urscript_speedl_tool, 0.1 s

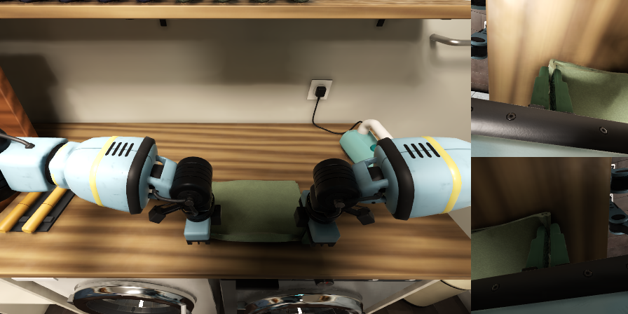R 178 485 239, 0 100 2, 0 2 -100, 5. L -76 484 243, 1 100 2, -1 -2 100, 5. Base. Head 0 42. Camera 503, 0 67 74, 100 0 0

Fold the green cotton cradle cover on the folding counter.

speedl(in_tool([0.000, -0.001, -0.021, 0.00, 0.00, 0.00]), a=5) # right
rq_move(255) # right
speedl(in_tool([0.000, -0.001, -0.012, -0.04, 0.00, 0.00]), a=5) # left
rq_move(255) # left
set_base([0.000, 0.000, 0.00])
set_head([0.00, 0.00])
